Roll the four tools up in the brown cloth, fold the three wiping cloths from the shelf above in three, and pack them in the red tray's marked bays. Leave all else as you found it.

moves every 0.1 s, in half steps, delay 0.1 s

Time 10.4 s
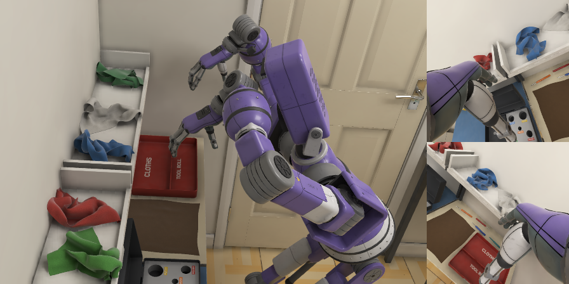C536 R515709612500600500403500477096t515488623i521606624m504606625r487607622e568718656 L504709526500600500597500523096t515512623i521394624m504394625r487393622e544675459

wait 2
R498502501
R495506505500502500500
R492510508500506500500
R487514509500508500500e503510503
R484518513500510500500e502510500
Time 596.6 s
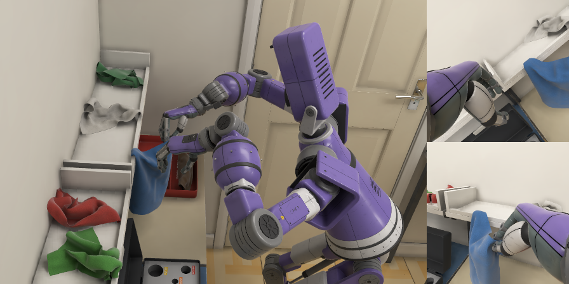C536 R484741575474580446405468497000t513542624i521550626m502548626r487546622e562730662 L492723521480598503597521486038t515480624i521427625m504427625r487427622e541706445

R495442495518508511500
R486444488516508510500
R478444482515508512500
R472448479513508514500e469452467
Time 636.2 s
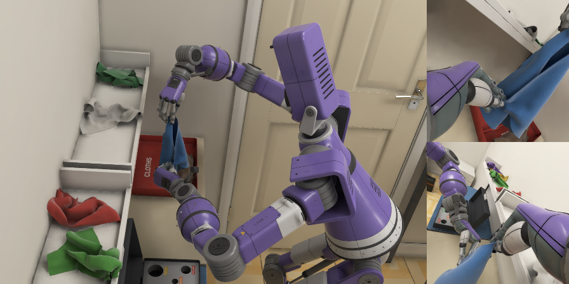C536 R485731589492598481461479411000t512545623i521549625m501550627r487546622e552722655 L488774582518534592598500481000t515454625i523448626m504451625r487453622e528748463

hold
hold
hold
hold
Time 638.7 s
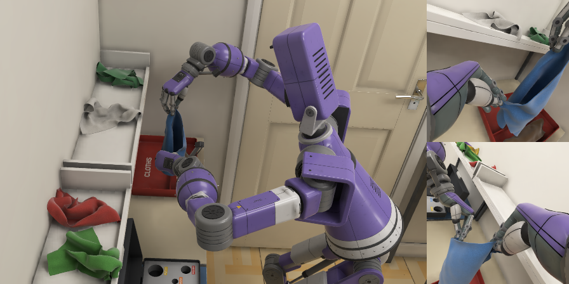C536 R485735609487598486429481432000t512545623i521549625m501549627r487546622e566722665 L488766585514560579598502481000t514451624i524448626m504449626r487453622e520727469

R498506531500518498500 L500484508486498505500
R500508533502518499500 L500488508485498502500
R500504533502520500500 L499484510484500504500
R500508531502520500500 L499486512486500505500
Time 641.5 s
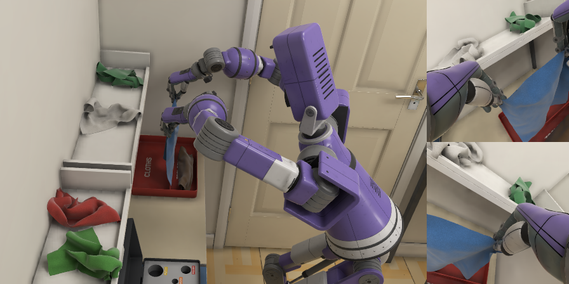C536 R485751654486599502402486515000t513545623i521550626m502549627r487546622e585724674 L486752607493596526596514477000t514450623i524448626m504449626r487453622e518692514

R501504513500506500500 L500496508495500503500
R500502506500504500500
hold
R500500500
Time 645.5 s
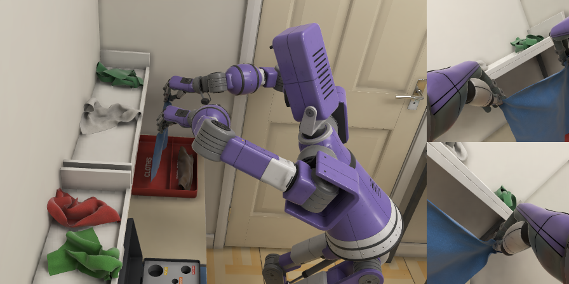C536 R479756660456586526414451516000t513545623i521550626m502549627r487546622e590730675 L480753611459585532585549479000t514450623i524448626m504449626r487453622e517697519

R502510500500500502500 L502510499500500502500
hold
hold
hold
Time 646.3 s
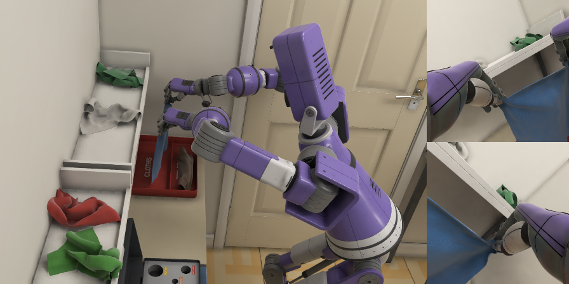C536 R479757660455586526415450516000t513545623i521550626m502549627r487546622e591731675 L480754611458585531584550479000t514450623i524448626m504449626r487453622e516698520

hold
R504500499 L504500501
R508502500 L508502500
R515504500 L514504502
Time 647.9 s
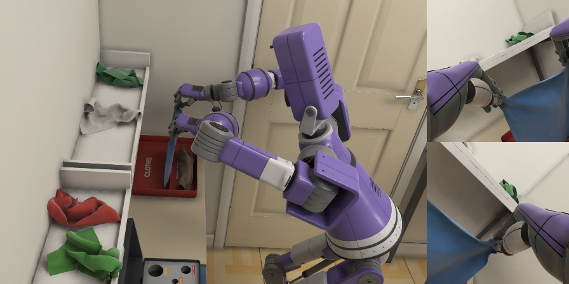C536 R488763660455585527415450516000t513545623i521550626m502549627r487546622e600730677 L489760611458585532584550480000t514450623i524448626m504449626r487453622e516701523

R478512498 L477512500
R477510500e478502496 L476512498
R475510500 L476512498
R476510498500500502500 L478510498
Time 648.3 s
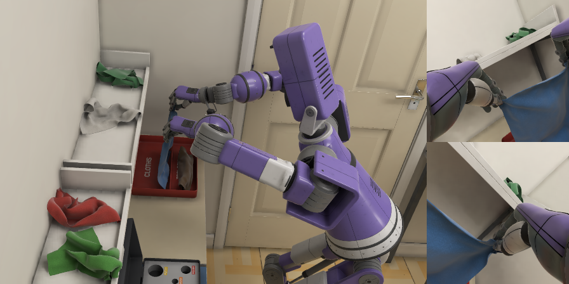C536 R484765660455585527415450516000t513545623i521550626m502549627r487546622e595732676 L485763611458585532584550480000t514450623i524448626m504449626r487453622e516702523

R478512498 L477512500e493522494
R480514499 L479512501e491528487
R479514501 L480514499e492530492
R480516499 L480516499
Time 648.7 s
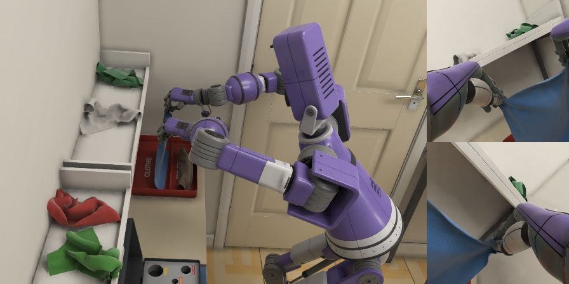C536 R479768660455585527415450516000t513545623i521550626m502549627r487546622e591733675 L480765611458585532584550479000t514450623i524448626m504449626r487453622e514706521

R482516499 L480516499
R482516499 L480516499
R482516499 L482516499
R479516501 L482516499
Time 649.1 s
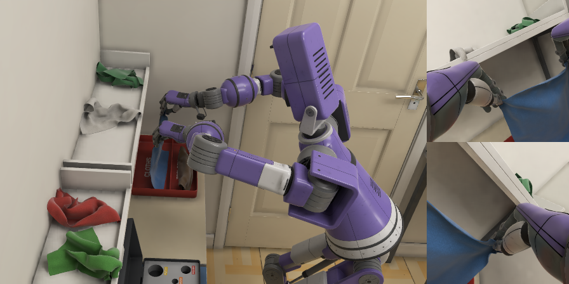C536 R475771660455585527415450516000t513545623i521550626m502549627r487546622e587735674 L476768611458585532584550480000t514450623i524448626m504449626r487453622e514710521

R480516499 L480516499
R480516499 L480516499
R480516499 L480516499
R482516499 L482516499e497526497
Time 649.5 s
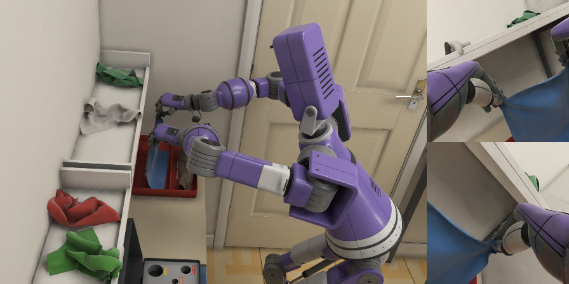C536 R471774660455585526415450516000t513545623i521550626m502549627r487546622e584737672 L472772611458585532584550479000t514450623i524448626m504449626r487453622e513713521

R482516499 L481516501e496532491
R482516499 L480516499e497528495
R480514499 L478516498501500502500e500516502
R480516499 L480516499e500512500
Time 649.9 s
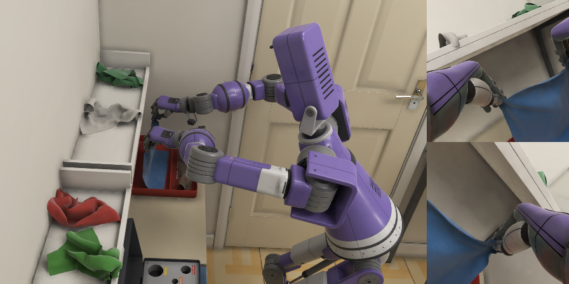C536 R467778660455585526415450516000t513545623i521550626m502549627r487546622e580739671 L468775611458585532584550480000t514450623i524448626m504449626r487453622e513719520

R479516501 L482516499
R484514500 L484514500
R485510500 L485512500
R490508499 L490508499
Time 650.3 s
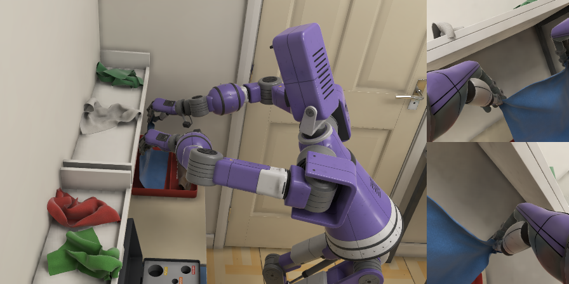C536 R463781660455585526415450516000t513545623i521550626m502549627r487546622e577741669 L464778611457584532584551480000t514450623i524448626m504449626r487453622e513721520

R492506500 L494508500
L496504499
hold
R500500500
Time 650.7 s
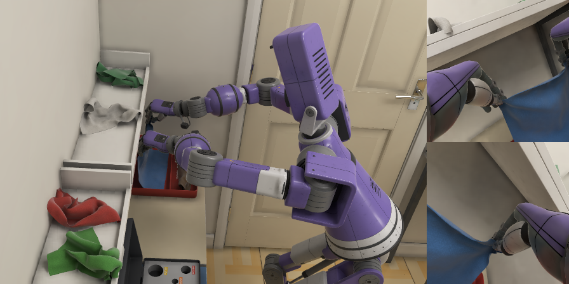C536 R462782660455585527415450516000t513545623i521550626m502549627r487546622e575742668 L463779611457584532584551480000t514450623i524448626m504449626r487453622e513723521

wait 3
R502502500 L502502500499500498500
R504504499500500498500 L504504501
R508508500499500496500 L508506502499500498500
R510510501499500496500 L510510501499500496500
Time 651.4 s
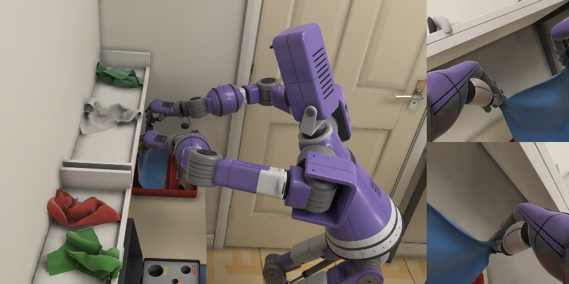C536 R462782660455585527415450516000t513545623i521550626m502549627r487546622e575742668 L463780611458585532584549479000t514450623i524448626m504449626r487453622e513722521

R512512501499502496500 L512512501499500496500
R514512502500502494500 L513512499499500496500
R514514502498500493500 L515512500500500494500
R514514502498500493500 L515512500498500493500
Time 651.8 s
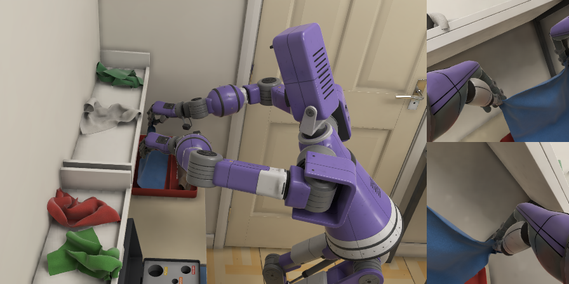C536 R464784660458587526413453517000t513545623i521550626m502549627r487546622e576742668 L465782611460586531586547479000t514450623i524448626m504449626r487453622e513723521

R513514499500500494500 L514512502497500495500
R513514499500500494500e503492503 L514514502497500495500e500496506
R514514502 L514514502500500494500
R514512502499500496500 L512512501500500494500
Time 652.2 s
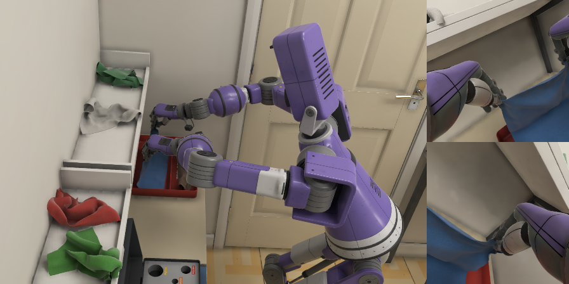C536 R467788660462589525411457517000t513545623i521550626m502549627r487546622e577742669 L468785611464588530588543479000t514450623i524448626m504449626r487453622e513724521

R514512502498500493500 L514512502498500493500
R512512501498500493500 L513512499498500493500
R512512501500500494500 L515514500
R513514499500500494500 L513514499499500496500
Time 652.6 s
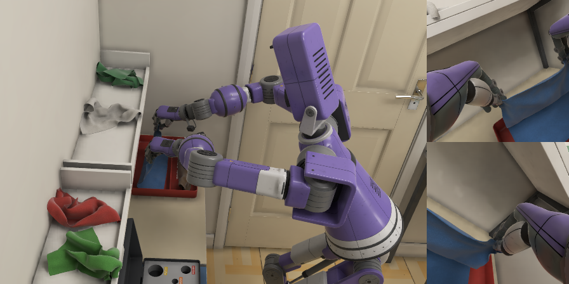C536 R470790660465591524410461518000t513545623i521550626m502549627r487546622e579741670 L471787611468590529590539478000t514450623i524448626m504449626r487453622e513724522

R513514499500500494500 L514514502498500493500
R514514502500500494500 L512512501498500493500
R514514502500500494500 L512514501500500494500
R514514502498500493500 L513514499500500494500
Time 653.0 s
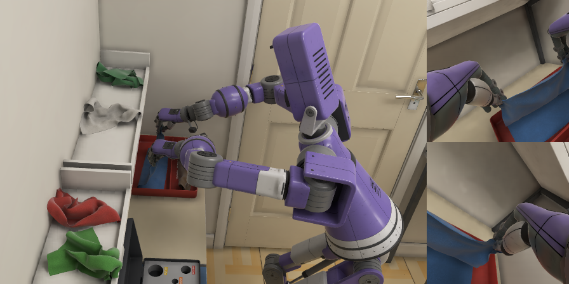C536 R473793660469592524408465517000t513545623i521550626m502549627r487546622e580741670 L474790611472592528591535478000t514450623i524448626m504449626r487453622e513725522

R513514499 L515514500498500493500
R512514501499500496500 L514512502
R512514501500500494500 L514514502499502496500e501496504
R512514501500502494500 L512514501500500494500e501498504
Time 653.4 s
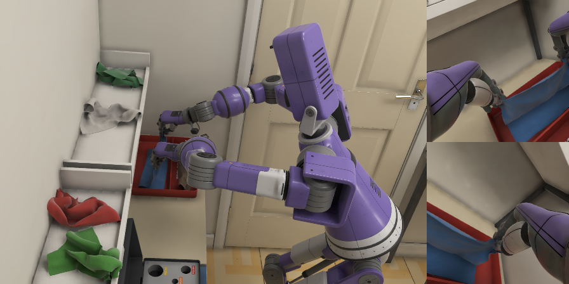C536 R476796660473593523407468518000t513545623i521550626m502549627r487546622e581741670 L477793611475593527592531478000t514450623i524448626m504449626r487453622e513726522

R513514499500502494500 L513514499498500493500
R515514500500500494500 L512512501498500493500
R514514502500500494500 L512514501498500493500
R512514501498500493500 L512514501500500494500
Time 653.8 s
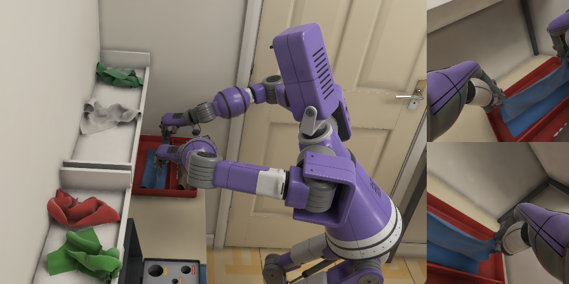C536 R479799660477595523406473518000t513545623i521550626m502549627r487546622e582741671 L480796611479594526593527477000t514450623i524448626m504449626r487453622e513727523

R513514499498500493500 L515514500500500494500
R512512501500500494500 L513512499499500496500
R512512501 L510512501499500496500
R510510501499500496500 L508512500499500496500
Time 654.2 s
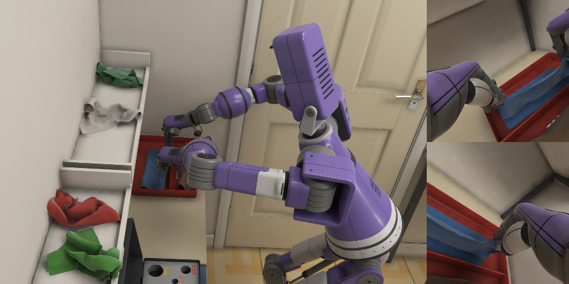C536 R481802660481596521404477519000t513545623i521550626m502549627r487546622e582741671 L483798611483595526595523477000t514449623i524448626m504449626r487453622e513728523

R506508500 L506508501499500496500
R504504501 L506504501
R502502500500500498500 L504502501
hold
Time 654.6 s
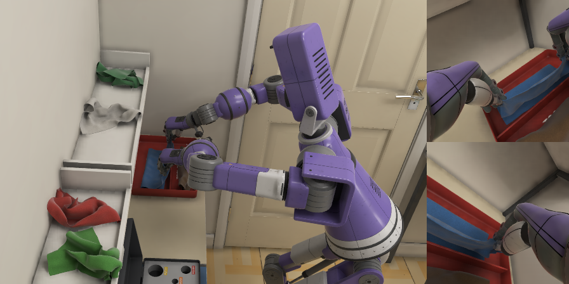C536 R483803660483596521404479519000t513545623i521550626m502549627r487546622e583741671 L484800611485596525595521477000t514449623i524448626m504449626r487453622e514729524

hold
Rt507531483
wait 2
R498504500 L496504499
R494506500 L494506499499500498500
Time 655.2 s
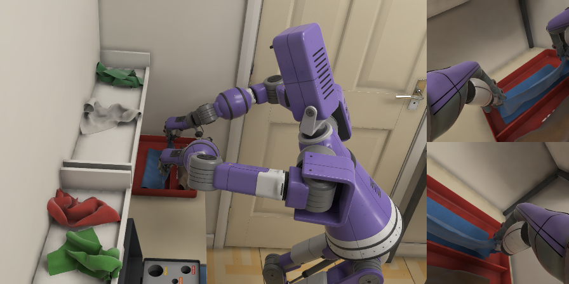C536 R483803660484596521404480519000t513545623i521550626m502549627r487546622e583741671 L484800611486596525595521477000t514449623i524448626m504449626r487453622e514729524

R491510502499500498500 L490510499
R487512501 L487512501499500498500
R486514498497500497500 L484516500499500498500
R484514498 L482518499499500496500
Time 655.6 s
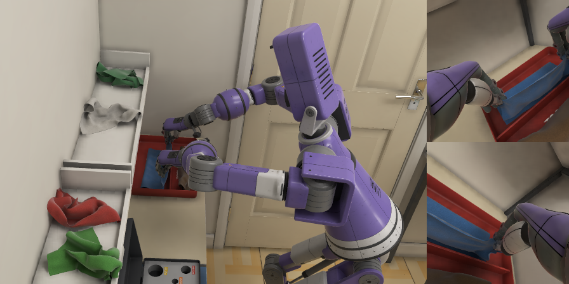C536 R481805660485597520404481519000t513545623i521550626m502549627r487546622e581742670 L482803611487596524595519477000t514449623i524448626m504449626r487453622e514730524

R485514500499500498500 L482518499e502504507
R484516500499498498500 L482516497499500496500
R485514502497498497500 L482516497
R485514500497500497500 L482518499
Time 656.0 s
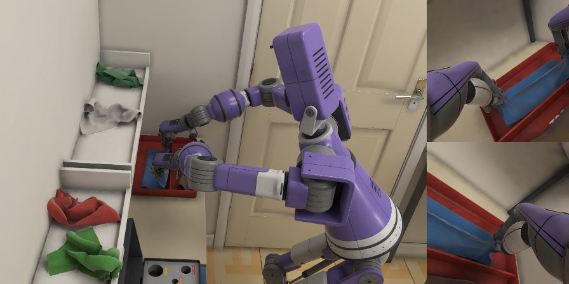C536 R478809660486597518403483519000t513545623i521550626m502549627r487546622e578743668 L478806611490597524596516476000t514449623i524448626m504449626r487453622e514731525

R484514500499500498500 L484518500499500498500
R484516498499500498500e478500490 L484516500499500496500
R484514500497500497500 L482514499499500496500
R485512502497500497500 L482514499
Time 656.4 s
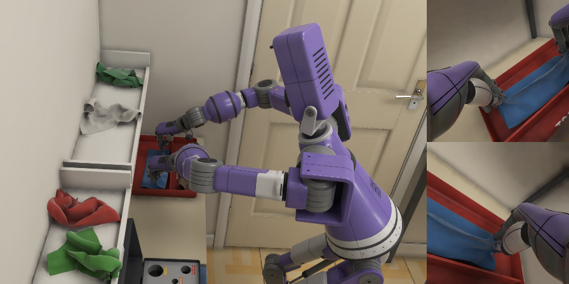C536 R475812660488598516403485519000t513545623i521550626m502549627r487546622e574744666 L475810610492597523596513476000t514449623i524448626m504449626r487453622e515734526

R484512500497498497500 L479514501499500498500
R484514500497500497500 L479516501
R484512500497500497500 L480514499497500497500e506520508
R484510500497500497500 L480514499e507524506
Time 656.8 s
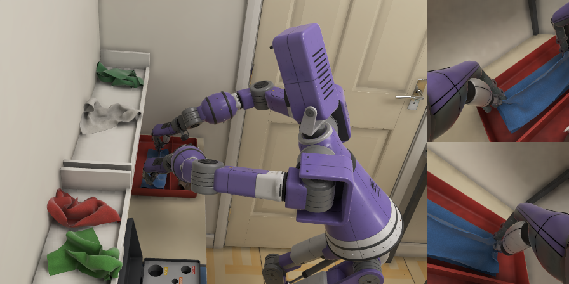C536 R472814660490599514403488519000t513545623i521550626m502549627r487546622e570745664 L471813611494597522596512476000t514449623i524448626m504449626r487453622e516736528

R484512500497500497500 L480514499499498498500e508522508
R484512500497500497500 L479514501499498498500e510522511
R484512500497500497500 L481514501497500497500e511520513
R485512500497500497500 L482516499e509520513
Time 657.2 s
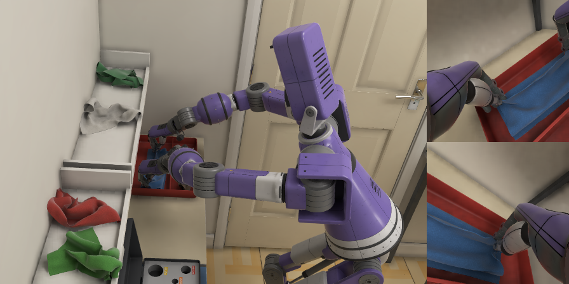C536 R468817660493599511402491519000t513545623i521550626m502549627r487546622e566745661 L467816611496598520597509477000t514449623i524448626m504449626r487453622e517741529

R485510500496500499500 L482514499498500500500e510518511
R487508501 L486510498e508518508
R490506499498500500500 L490506499499500498500e509514506
L492506500e507512506
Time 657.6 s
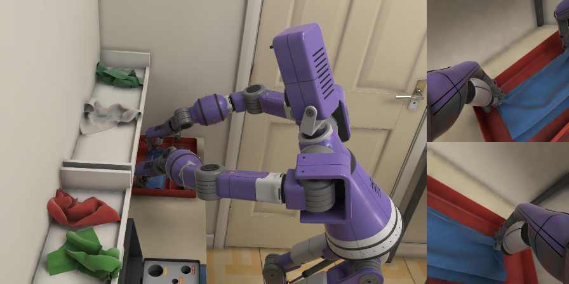C536 R465819660493599509402492519000t513545623i521550626m502549627r487546622e563746659 L464818610497598519597508476000t514449623i524448626m504449626r487453622e519745532

R498502501
hold
hold
hold
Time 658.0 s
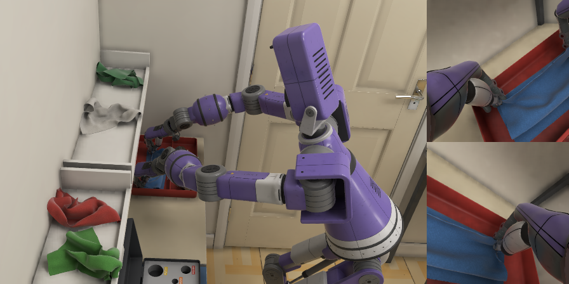C536 R465819660494599508402492519000t513545623i521550626m502549627r487546622e562747658 L463819610498598518597507476000t514449623i524448626m504449626r487453622e520746533

hold
hold
R498502500499498498500t507529484i497479490m504488493r500501500 Lt504476488i495517492m501509495
R496502499t505516491i499490495m503495495r499507500 L498500500t503489494i497510495m501502496r500494500e502508499
R494500499499500496500t503495499i500506499m502508498r499518502 L498500500499500498500t501509500i496496499m500492499r500490500e504510499
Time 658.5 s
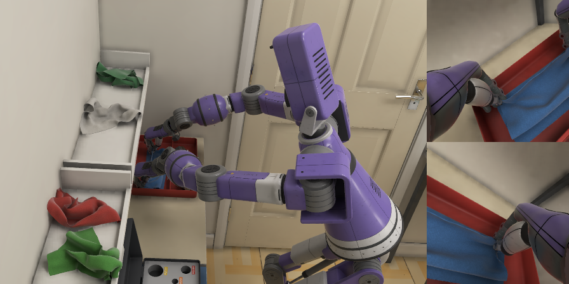C536 R465819660494600508402493519000t513545623i522550626m501549627r487547622e562747658 L463819610498598518597507476000t514449623i525448626m504449626r487453622e520746533

R494500499t502483501i499515500m501513499r499517500 Lt500523502i496488500m501489499r500482501e504510501
R492500500499500496500t502480502i498517500m501513499r501509499 L498500501t501524502i497488499m500490500r500488500
R492502500499500496500t501482502m501512500r501505499 L498500501500500498500t503525502i497489499m501490500r500492500
R492500498499500496500t500494501i499504500m501506500 L498500501t500508500i498495500m500495500e503510503
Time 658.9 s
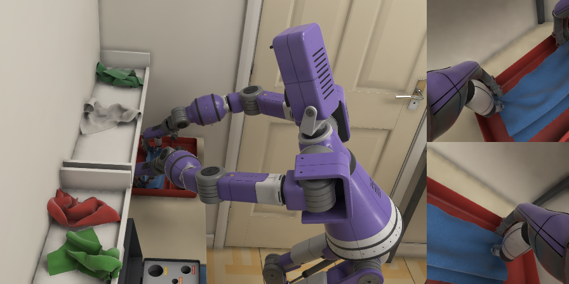C536 R464819660497600507402495519014t515533624i521562625m503561625r487563622e559746656 L462819610499598518597505476010t515465624i523439625m504440625r487438622e521748533

R492500498501500496500m501502500r500503500 L496500499499498498500t500501500i499500500m500498500e506512501
R494500500t500502500i500498500m500499500 Lr501499500e506512501
R496500501500498498500 Lt500497500r501499499
hold
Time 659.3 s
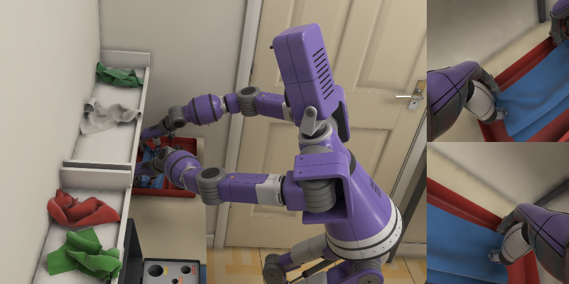C536 R462820660500600507402498519025t515527624i520566625m504566625r487566622e557747654 L462819610500599517597504477022t515472624i521435625m504435625r487436622e522750533

hold
hold
R498494500 L500494500r499499501
R498484501500502502500 L498484500502502500500
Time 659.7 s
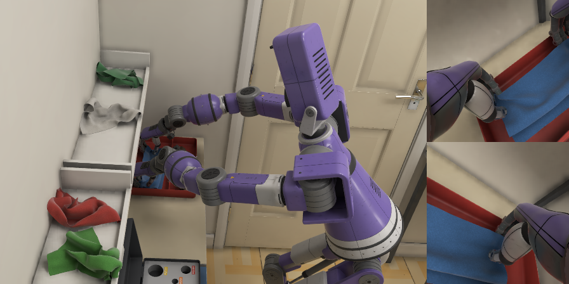C536 R462819660500600507402499518023t515527624i521565625m504566625r487566622e557746653 L462819610500599517597504477020t515470624i521435625m504435625r488436621e522750533

R497472503501502504500 L499472498503502503500
R498466501500502506500 L500464498503500505500
R500460500500500506500 L505458497500500506500
R504456501500500506500 L509456496
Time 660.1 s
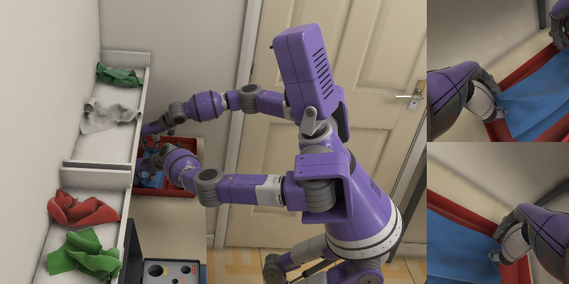C536 R461814660497600507402495519023t515527624i521565625m504566625r487566622e558745655 L462813610498598519597507476020t515470624i521435625m504435625r487435622e520748530

R512454501499500504500 L516456494499500504500
R521456499497500503500 L522456493499498504500
R528458497497500503500 L529460493498496501500
R530460495497500503500 L529460493496496501500
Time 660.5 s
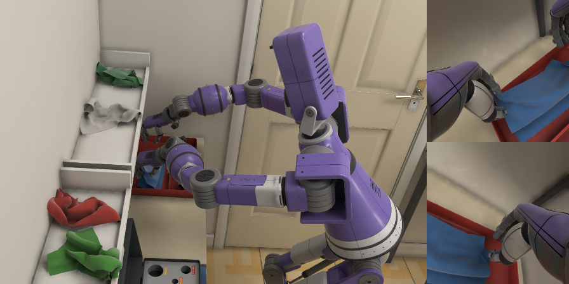C536 R464805660493600507402492519023t515527624i521565625m504566625r487566622e563741661 L465804609494598518597510477020t515470624i521435625m504435625r487435622e517745524

R530460495496500501500e532476527 L531462493496498501500
R530460497496500501500e531474524 L529462491496498501500
R530460497496500501500 L529460491496498501500
R530462495495500503500 L529462493496496501500e492472490
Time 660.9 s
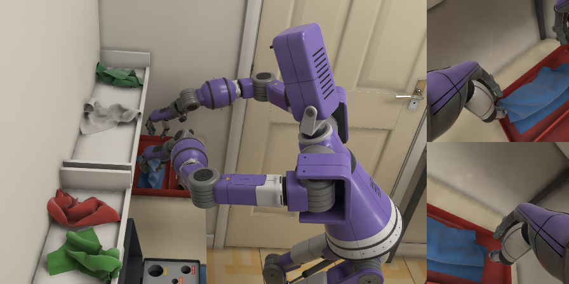C536 R470796659492600505402491519023t515527624i521565625m504566625r487566622e570737666 L471796607493599515597510479020t515470624i521435625m504435625r487435622e515741521

R526466496 L524468494
R519472497 L522474495498498500500
R515478498498500500500 L516478496498498500500
R511484499498500501500 L511484497
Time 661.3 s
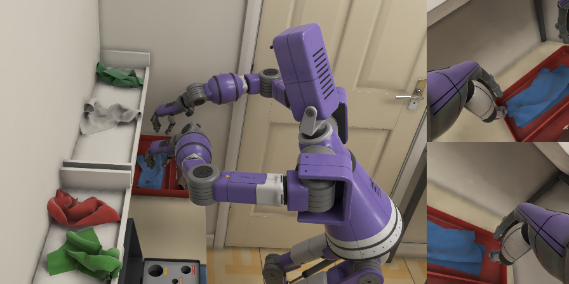C536 R475790658490599503402490519023t515527624i521565625m504566625r487566622e576734670 L476790606492599514598510481020t515470624i521435625m504435625r487435622e514737519

R506492500 L506492500498500500500
hold
hold
hold
Lt500501501i500498501m500501500
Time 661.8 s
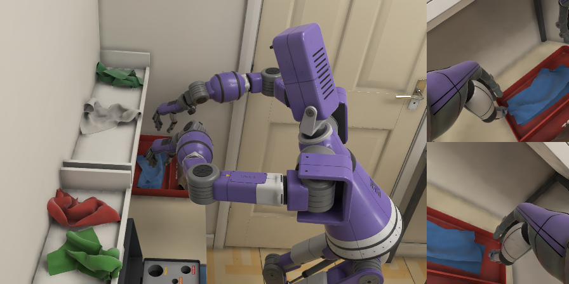C536 R476788658490599502403489520023t515527624i521565625m504566625r487566622e578733671 L477788605492599512598510481020t515470624i521435625m504435625r487435622e513736519

Lt499510502i499488503m500508496r501505497
Lt499524502i497474502m501518478r502518484
Lt500533500i495468499m502519461r502525466
Lt501532497i496471496m502513461r502519452
Li497483496m501502474r501507463
